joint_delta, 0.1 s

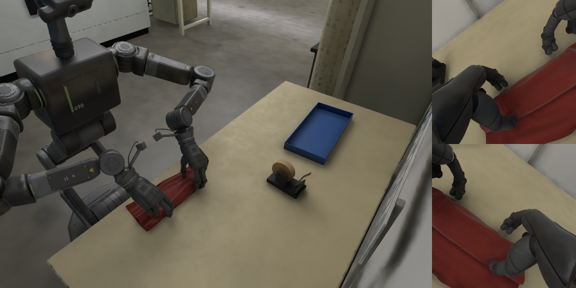R joints 79 39 -83 107 45 -64 70, 534 -82 827, 0 17 -98, 99 14 2, 63, tips 15 8 124, 24 86 125, 6 86 125, -10 40 66, -22 40 58. L joints 76 37 -80 106 44 -67 69, 534 67 826, -1 -18 -98, -99 14 -2, 60, tips 15 -9 124, 24 -84 126, 6 -85 125, -10 -41 65, -21 -39 59. Torso joints 222. Base. Camera 1045 -429 1592, -48 60 -64, 78 63 0

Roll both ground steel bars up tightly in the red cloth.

R482515498534448505530499t500500500i500500500m500500500r500500499l500499501 L489516489540446507536501t500500500i500500500m500499500r500501501l501500500 T501
